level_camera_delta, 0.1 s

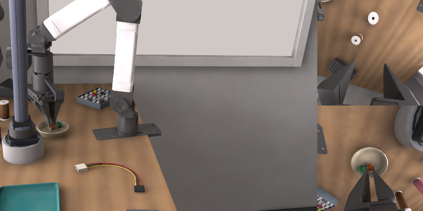R -269 537 1071, -1 100 2, -77 1 -64, 12. L -487 446 1143, 0 100 2, -92 1 -40, 75. Camera 1367, 3 40 92, 100 -7 0

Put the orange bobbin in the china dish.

R500500500500500500506 L500500500500500500500
